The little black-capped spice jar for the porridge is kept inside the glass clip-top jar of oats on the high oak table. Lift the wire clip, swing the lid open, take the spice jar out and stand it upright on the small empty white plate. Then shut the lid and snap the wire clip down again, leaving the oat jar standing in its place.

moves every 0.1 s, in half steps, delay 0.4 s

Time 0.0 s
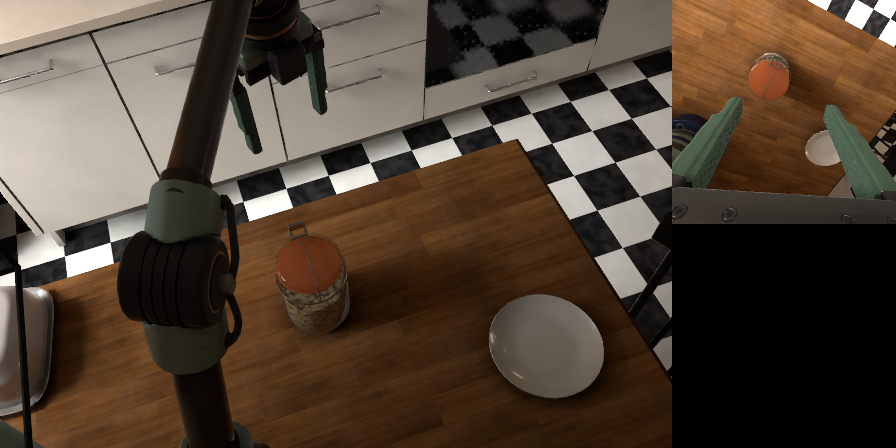C556 R472647379500600501580499560080

hold
R499510496503502500500
R498524491507506499500
R496544485514510499500
R492566478522514498500
R492582471527518499500
R492590468531522501500
R491596466532522502500
R490598465531522503500
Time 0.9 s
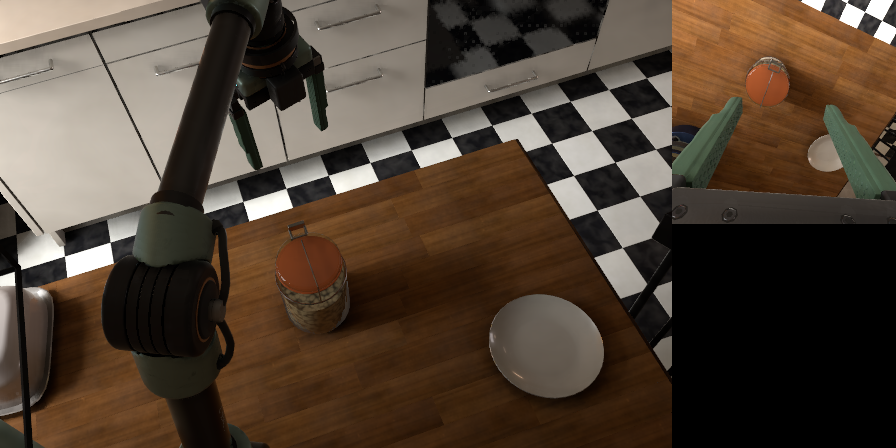C556 R471654377501600509583494555080

R491592466529520505500
R491572473524516504500
R495548481515510503500
R497524490508504501500
hold
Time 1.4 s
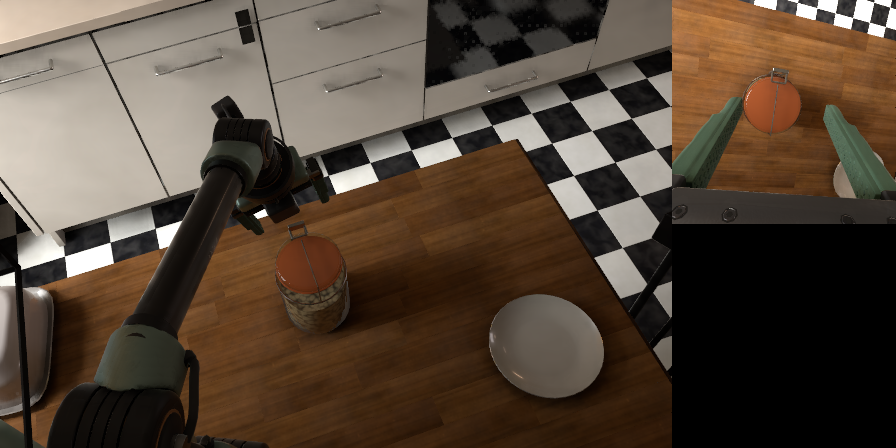C556 R469677368504593536592482535080

R500502500500500500500
hold
R501500502500500500460
R502504509507500499460
R505510519514502499460
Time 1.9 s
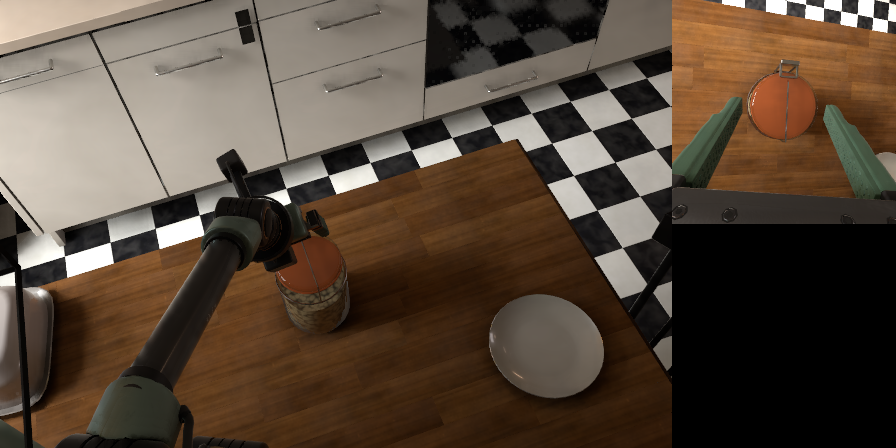C556 R468686365505589546594481527080

R507516525517502499460
R509516527519502498460
R507516528520502497500
R507516528520500497500
R506518526516500497500
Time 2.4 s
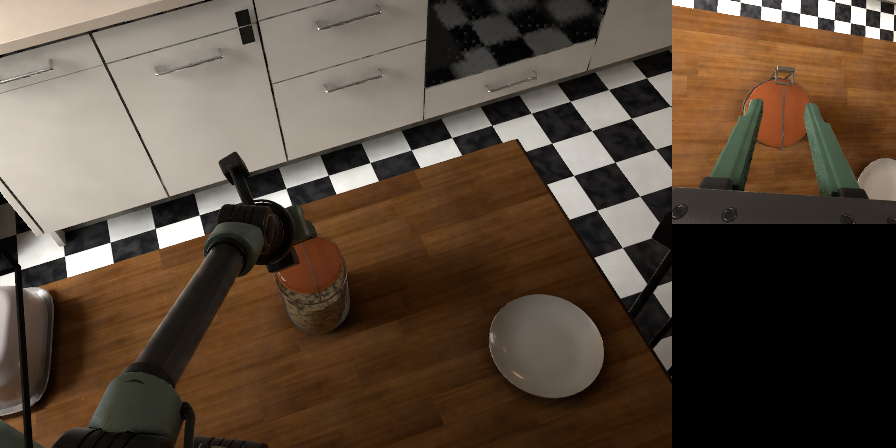C556 R469688367506586551594478525040

R503520526512500498500
R497522525507500499500
R493522523504498499500
R492516522503498500500
R493508521
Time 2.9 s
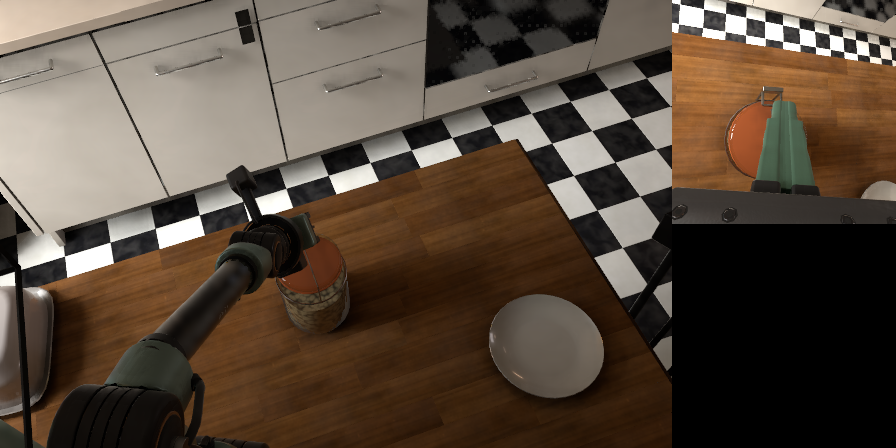C556 R471692374508577564594473521000

R493502521500498500500
R492500522500496500500
R490502523
R490506526500496500500
R492512525
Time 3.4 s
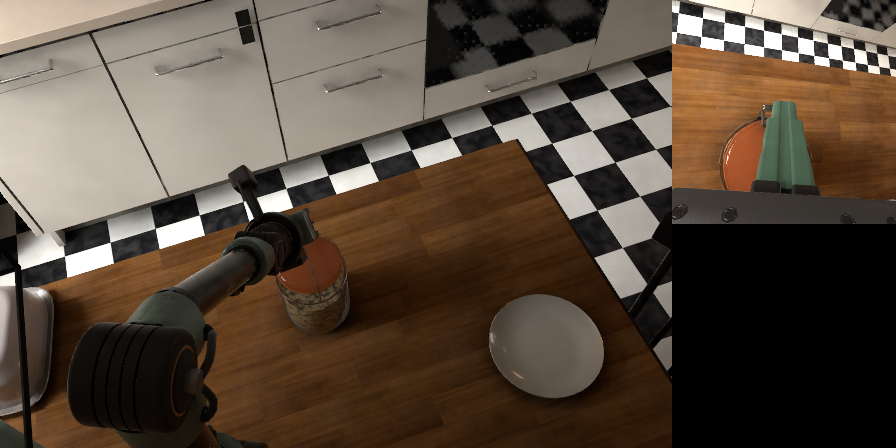C556 R469696380507575566594472521000

R492514522
R492516519500498500500
R492518519
R492518519500498500500
R493516516500498500500
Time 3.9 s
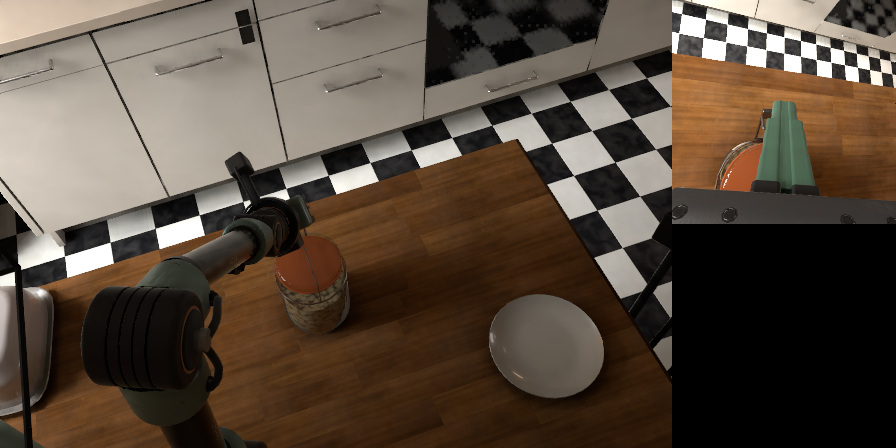C556 R467698387506575566593472524000

R496496508490498500500
R500474497476500502500
R505468483461502503500
R506480472448502503500
R505494465444502504500
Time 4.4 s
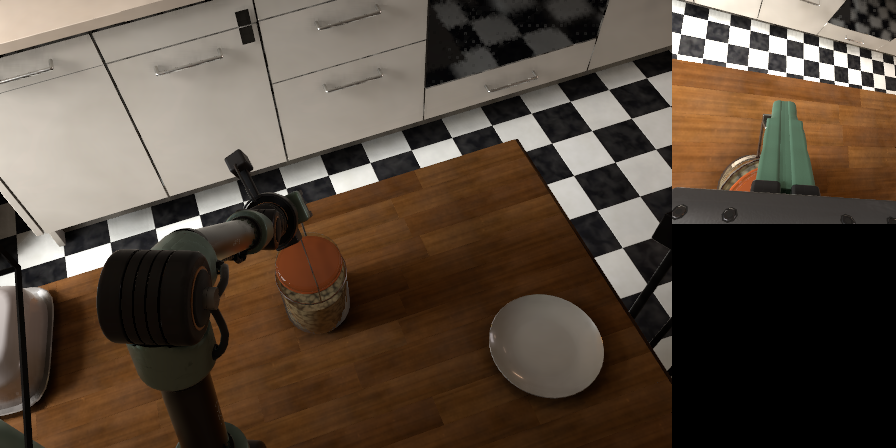C556 R466702391504575566593472525000

R507504461443502505500
R505516465450502505500
R504526473461502503500
R503534485478500502500
R502534493490500500500
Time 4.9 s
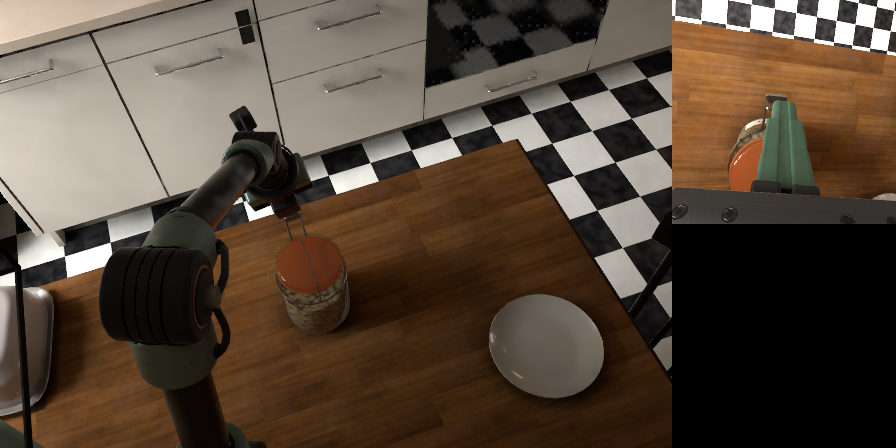C556 R466697387503593536593485532000

R500524497
R500510500
hold
hold
R502500493
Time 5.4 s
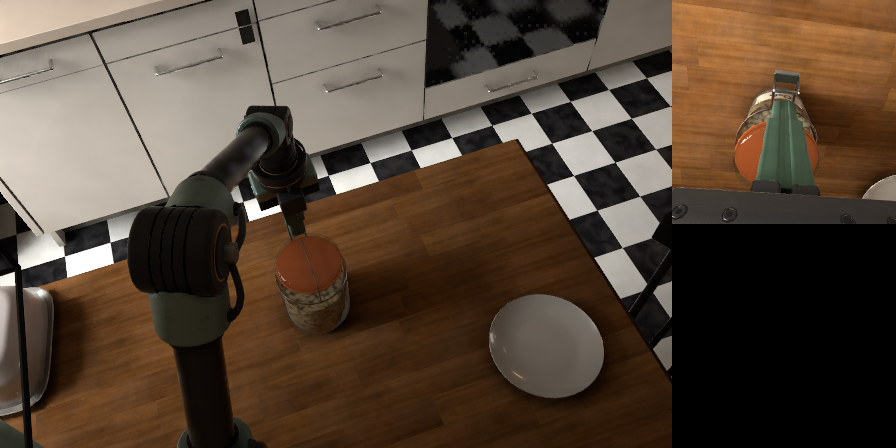C556 R467705381501600507594497534000

R503500487500502500500
R504498489
R502496493
R501488494500500500500
R501480494
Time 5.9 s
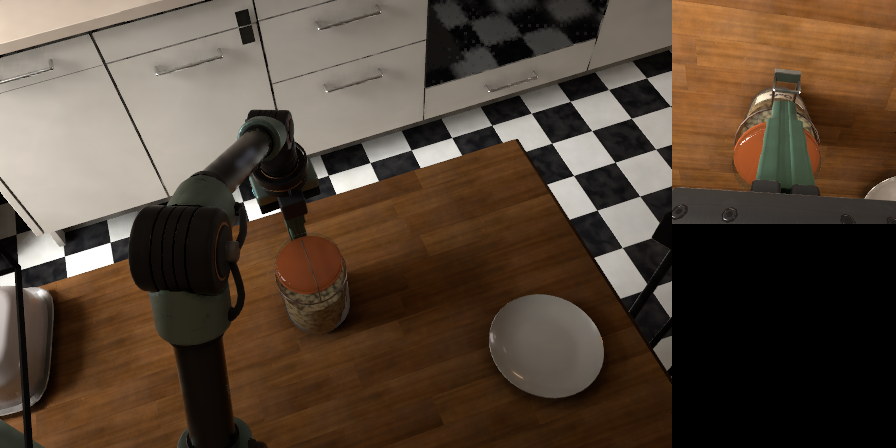C556 R468705380501600507594497534000

R502470493
R504464492
R502460490500502500500
R504462486
R505466483
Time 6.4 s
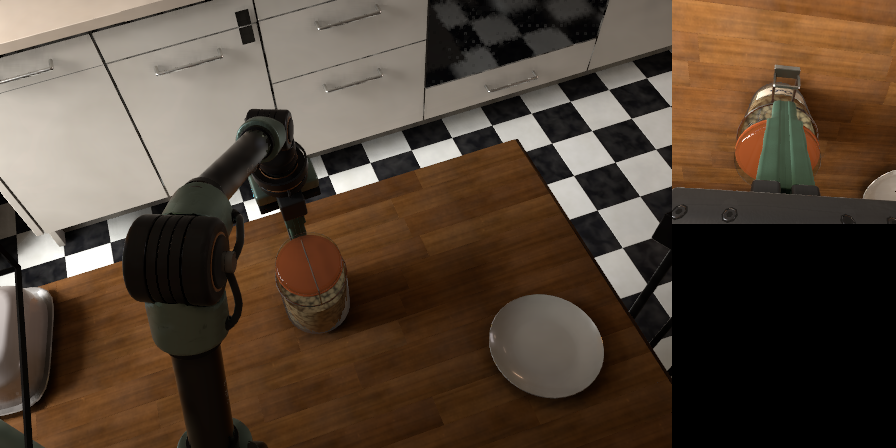C556 R468702378501600508594497533000

R503472485
R502484490
hold
hold
hold
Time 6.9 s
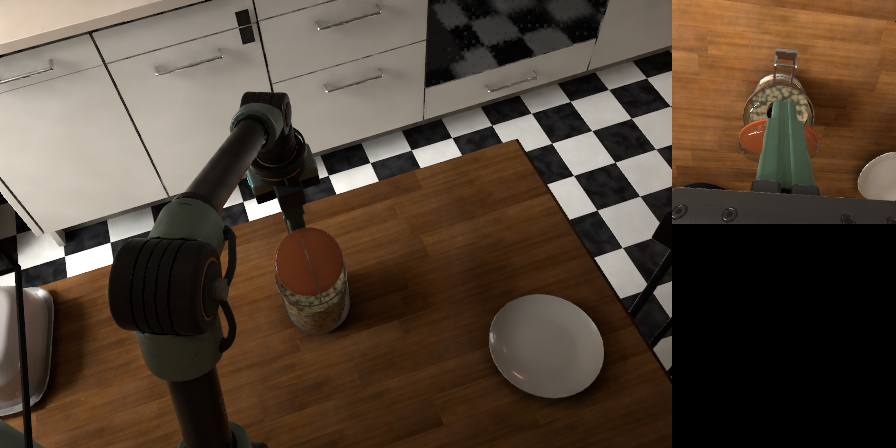C556 R469692375501600508595497532000

R503488487500502500500
R504476476500504500500
R508468468500504500500
R510470461498504501500
R511474456498504501500
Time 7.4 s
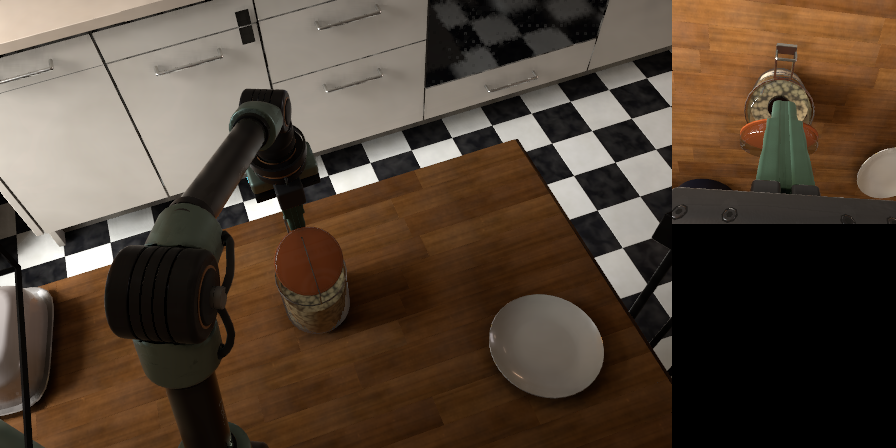C556 R469691375501600508595497532000

R512480452498506501500
R514488450500506500500
R513494449500508500500
R513500449498508501500
R514506450498508501500
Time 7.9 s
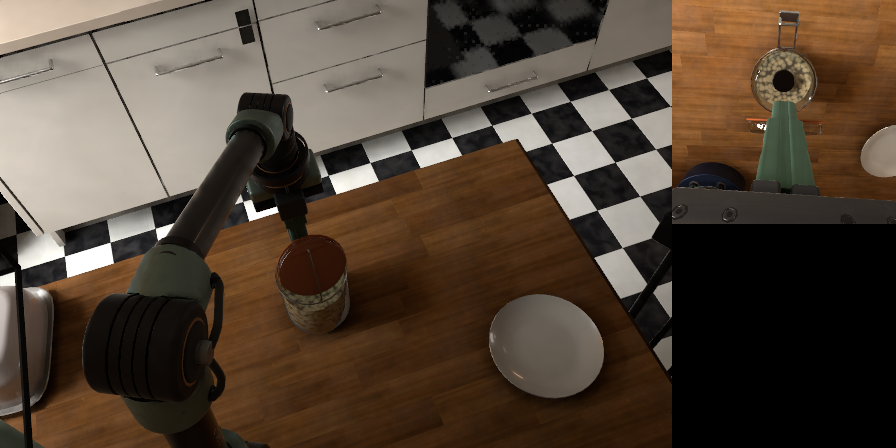C556 R471684366501600508596497529000

R513510459500506500500
R510510471500506500500
R502504499498500501500
R493498526497494500500
R487502551496492501500
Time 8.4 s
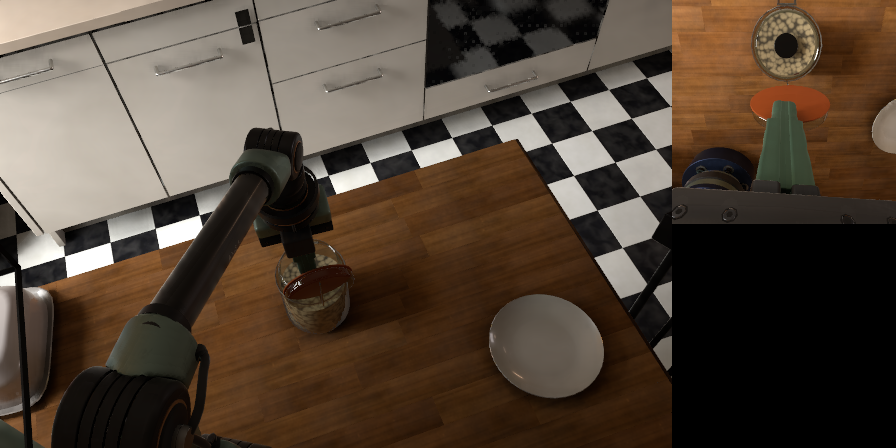C556 R475683352502600508598497522000

R486508563496492501500
R489512560496494501500
R492510547496494501500
R496506527
hold
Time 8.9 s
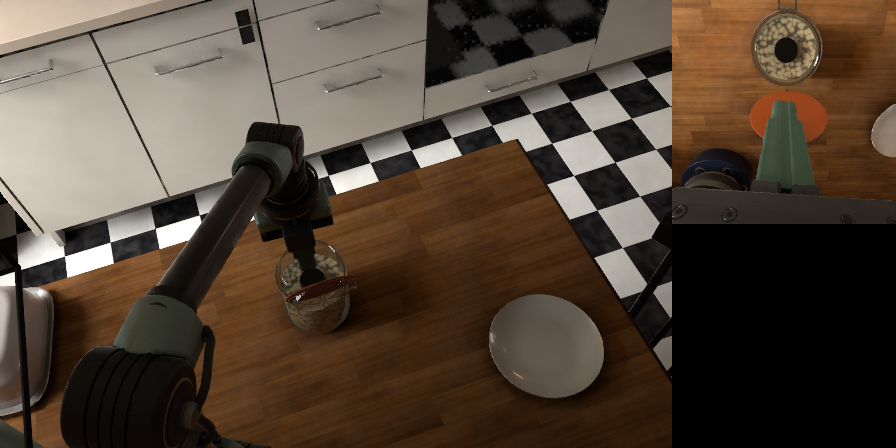C556 R474684357501600505597498524000

hold
R500500500
R500504500500500500539
R500516503
R499532506497502500500
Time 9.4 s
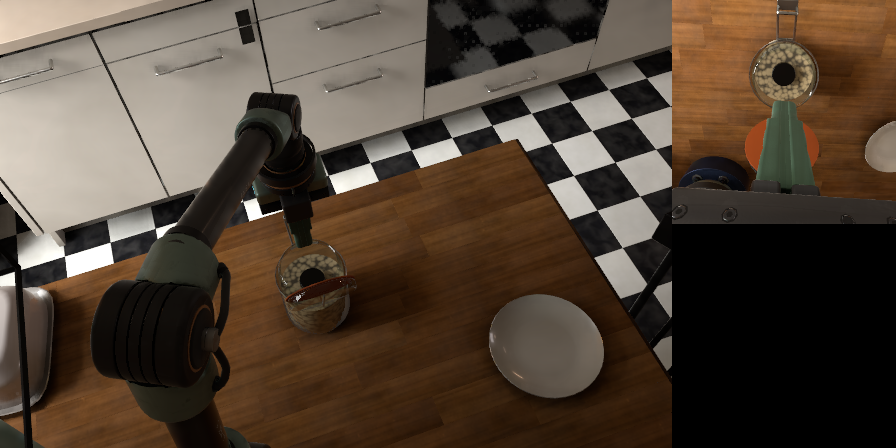C556 R472686365500600503596499527000

R498548507496502501500
R499558508
R499556506
R500550503
R500548503500500500500
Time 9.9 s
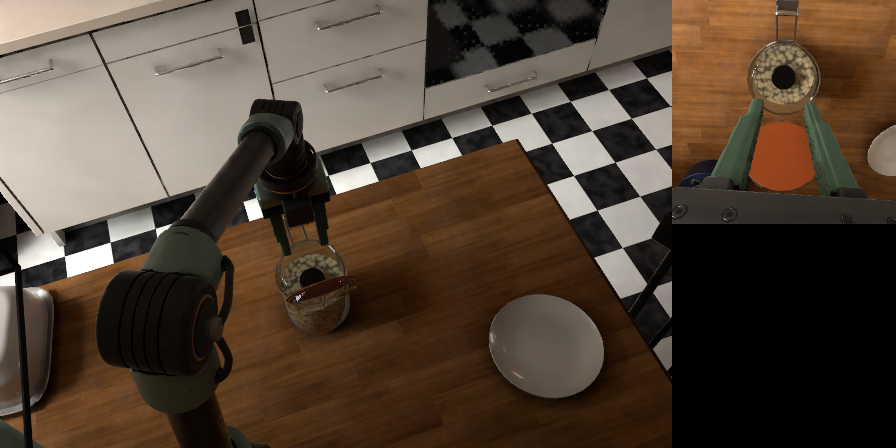C556 R472690366500600502596499527039

R498548501
R500542500
R500534500
R501520502
hold
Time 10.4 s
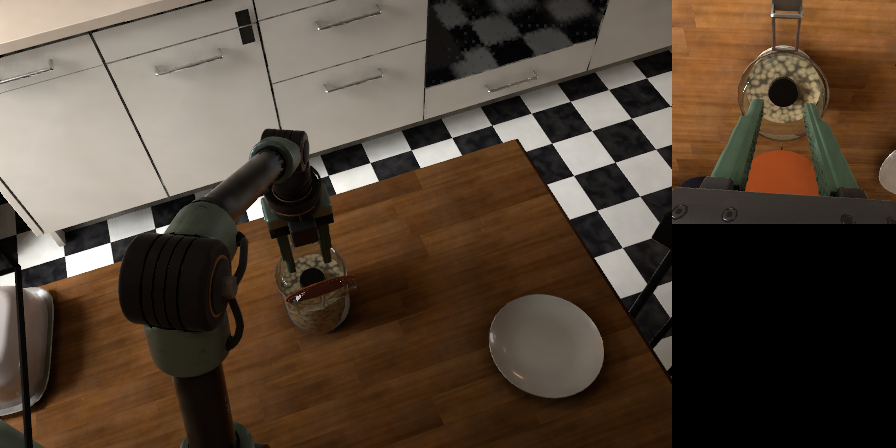C556 R472705367500600500596500527039

R500500500
hold
hold
R500506500
R500514500
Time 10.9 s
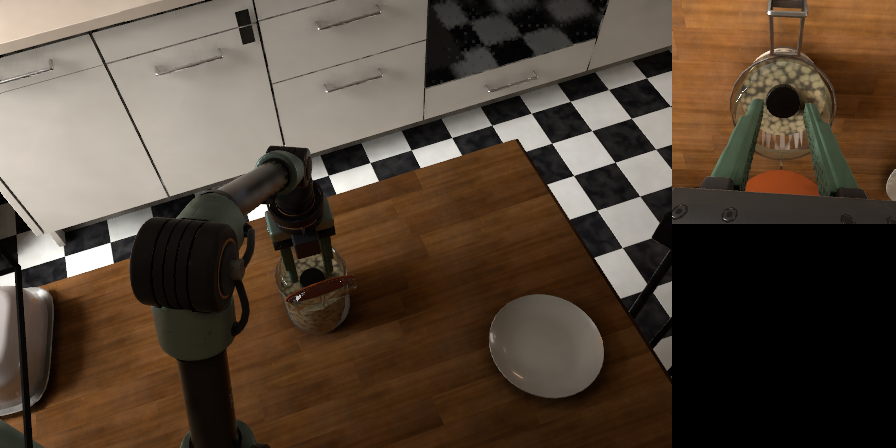C556 R472711367500600500596500527039

R499520498
R500518500
R500518500
R500516500
R500512500
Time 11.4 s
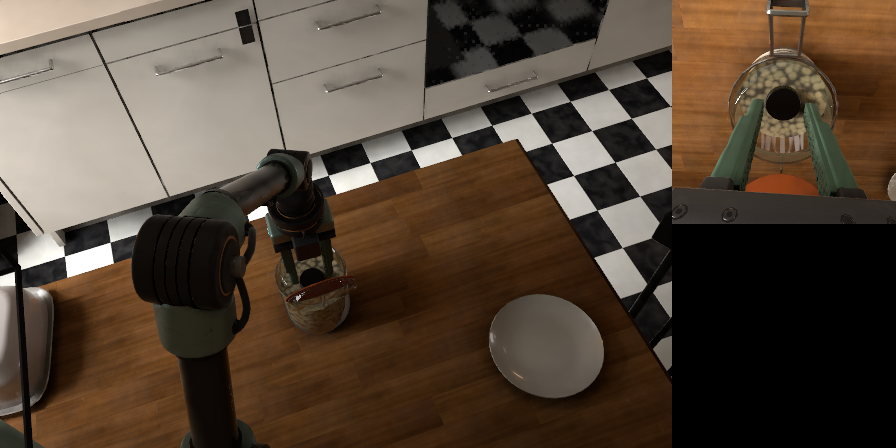C556 R472712367500600500596500527039

R500508500
hold
R500502500
hold
hold
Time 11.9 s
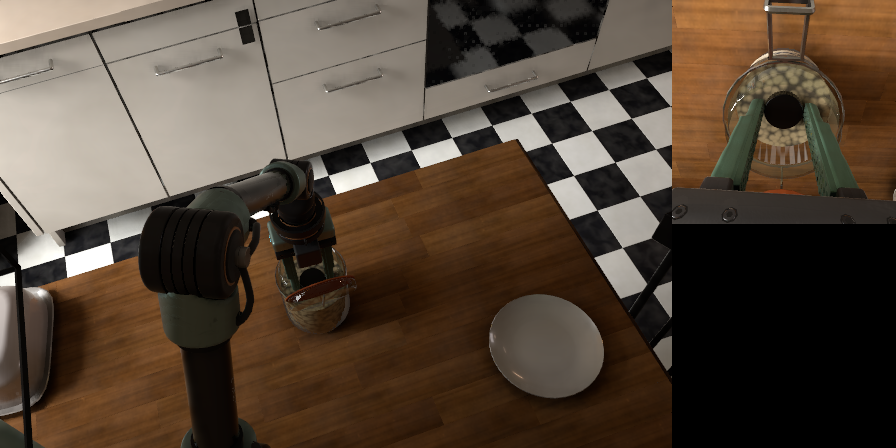C556 R472716367500600500596500527039

R500500500500500500497
hold
hold
R500500500500500500497
hold
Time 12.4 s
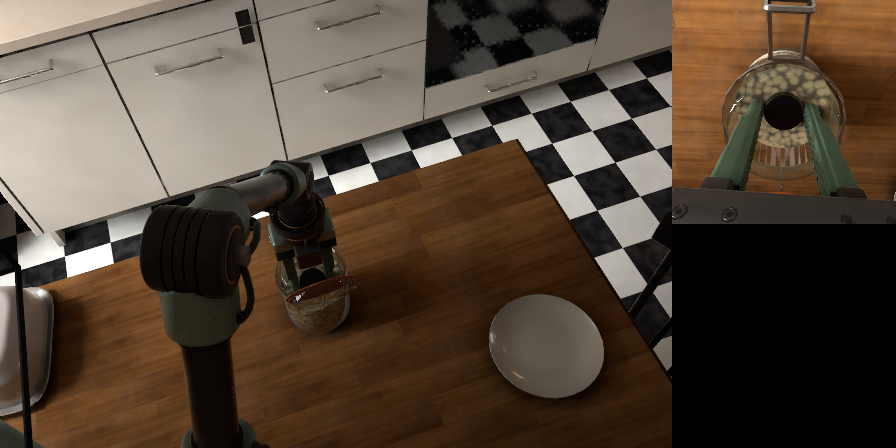C556 R472717367500600500596500527039

hold
R500498500
R500484500
R500468500500500500497
R500454500
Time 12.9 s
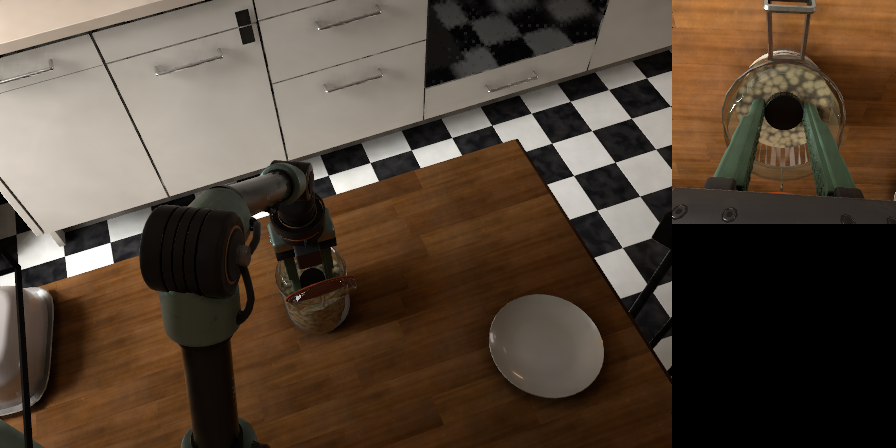C556 R472717366500600500596500527036

R500440500
R500424500
R500412500
R500408500
R503408500
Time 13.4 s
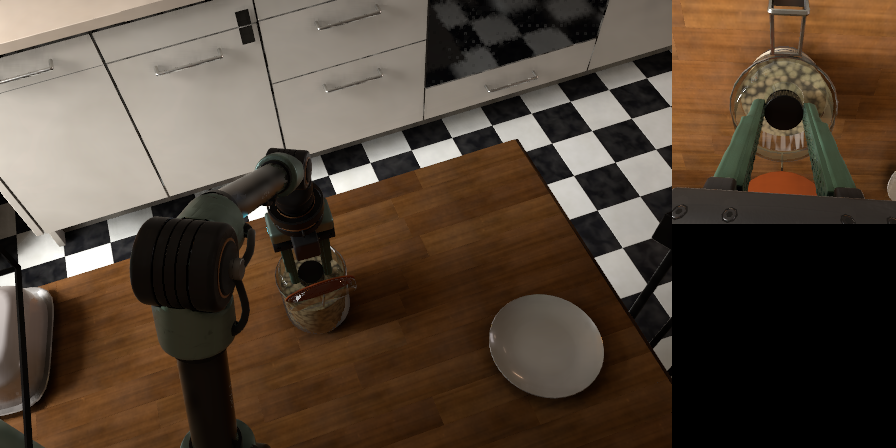C556 R472710366500600501596500527036

R516414500498504501500
R533424499498510501500
R566454496500522500500
R595484488500530500500
R602502464500534500500
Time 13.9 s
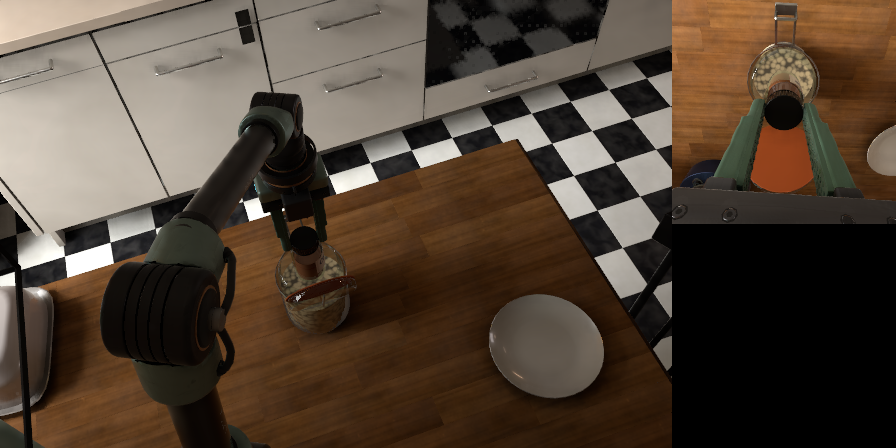C556 R472687367500600501596500526036

R592510439500534500500
R588518427500534500500
R590524430500534500500
R596530451500534500500
R604534473500532500500
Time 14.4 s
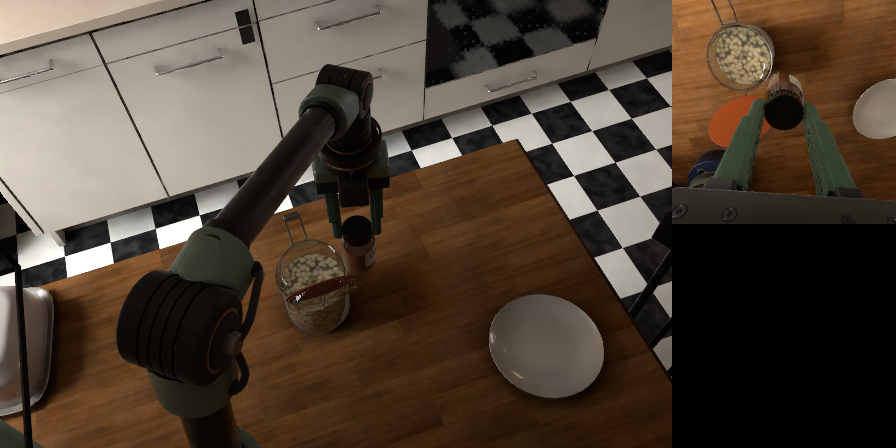C556 R492679361500600500600500504036

R611536488500530500500
R613538494500526500500
R614538495500524500500
R611540495502522499500
R604548496502520499500
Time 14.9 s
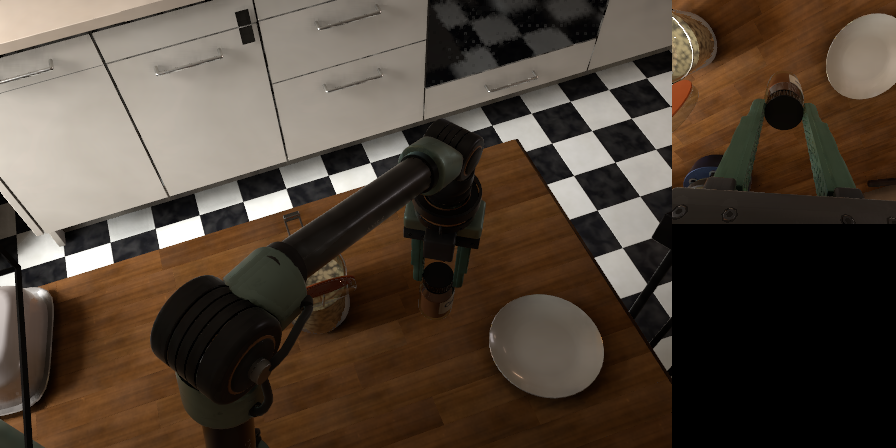C556 R518686348500600500597500474036

R591556499502516499500
R566564499502512499500
R538568500
R518560501502502499500
R508544501
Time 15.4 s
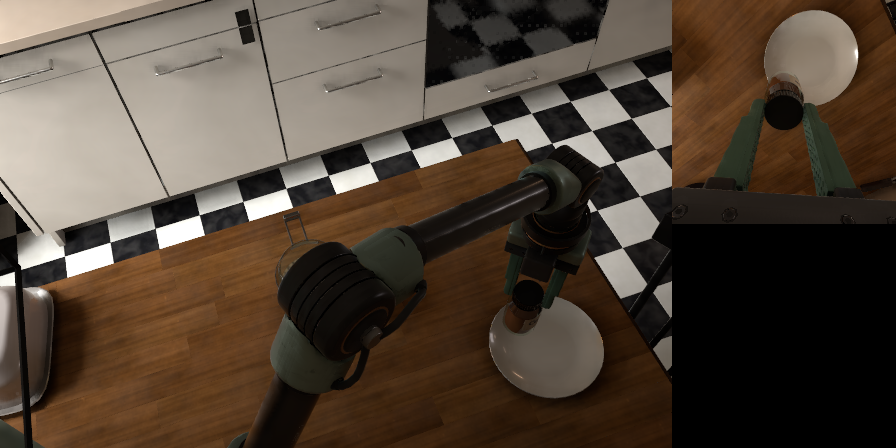C556 R546697346499600499590500455036

R503524500
R500510500
hold
hold
R506510501500502500500
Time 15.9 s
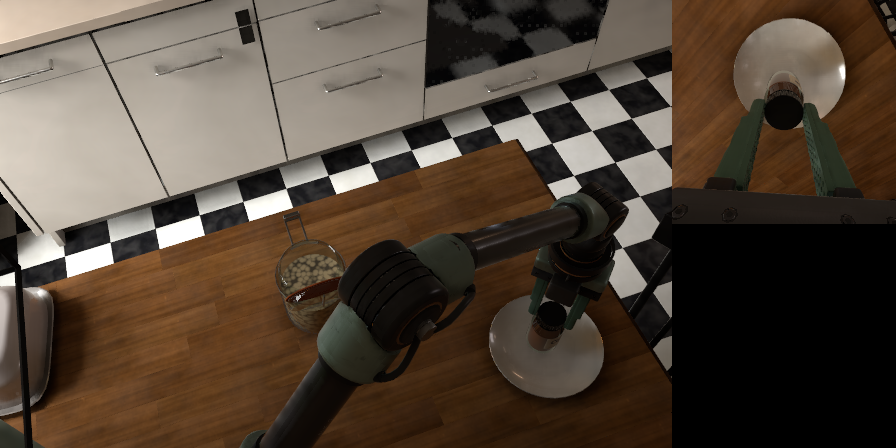C556 R553711346500600500588500452036

R510520500500504500500
R510522497
R506516498
R503512500
R501508502
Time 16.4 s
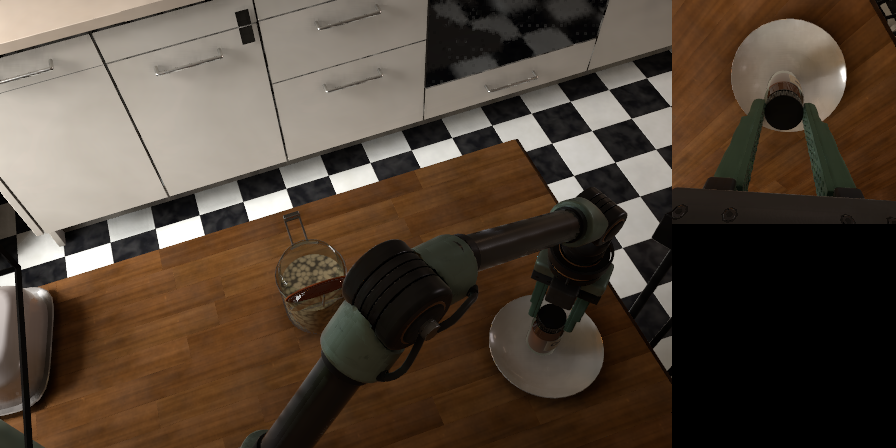C556 R553712346500600500587500452036

R500504500
hold
hold
R500502500500500500514
hold
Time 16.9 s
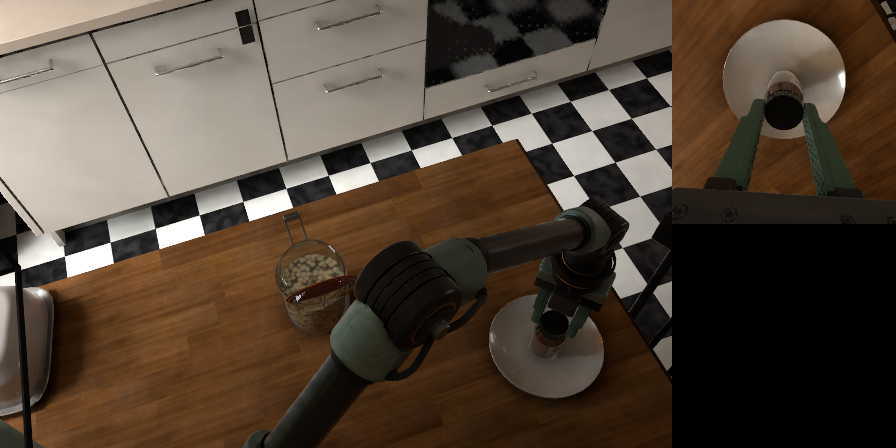C556 R555716346500600500587500450036

hold
hold
hold
hold
R500492500
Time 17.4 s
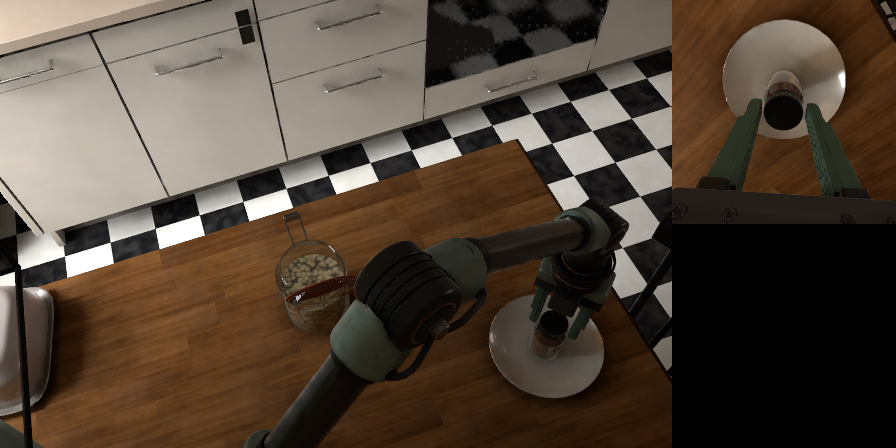C556 R555716346500600500587500450042

R500476500
R497458500
R493440498
R475438494502498499500
R449444487502494496500
